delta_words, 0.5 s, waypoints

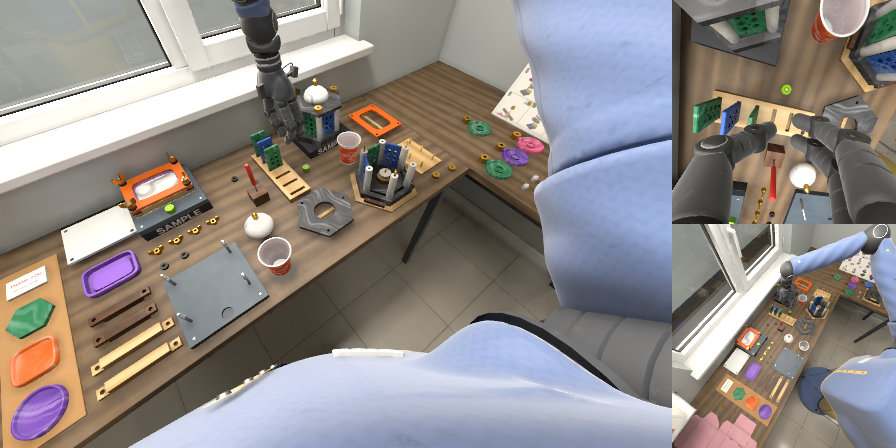R -146 476 643, 7 100 -6, 75 -9 -65, 18, tips 0 -21 177, 15 20 178, -15 20 178. Base. Camera 649, 0 83 56, 100 0 0

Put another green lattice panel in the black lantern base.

R left 60 down 31 away 15 cw 11 open 1t500500500i500500500m500500500 B500500500
